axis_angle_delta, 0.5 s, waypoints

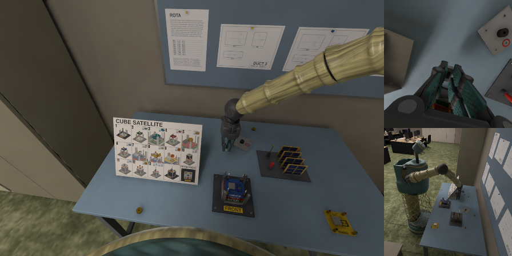R 696 18 121, 0 1 -100, 26 -96 -1, 13. Base. Camera 130 24 749, 70 22 -68, 30 -95 0

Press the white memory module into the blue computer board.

position: -15.9 -8.4 3.6; rotation: -0.12 0.05 -0.99 5.6; gripper: 0.0
base: 0.0 0.0 0.0
